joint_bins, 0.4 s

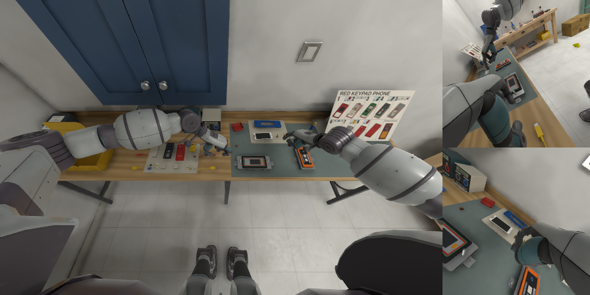R joints 18 65 -31 114 41 -50 32, 561 -372 96, -1 0 -100, 98 18 -1, 0, tips 44 96 117, 40 136 149, 7 50 80. L joints 64 45 -82 107 86 -50 -33, 507 34 95, -9 -1 -100, -5 100 0, 27, tips 24 -25 133, 25 -91 135, 9 -55 93. Torso joints 561. Base. Head 2 56. Camera 110 2 759, 56 2 -83, 3 -100 0

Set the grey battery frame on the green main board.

128 128 128 128 128 128 128 1 128 128 128 128 128 128 128 128 128 124 148 134 115 156 125 85 59 128 128 128 128 128 128 128 128 128 128 128 128 128 128 128
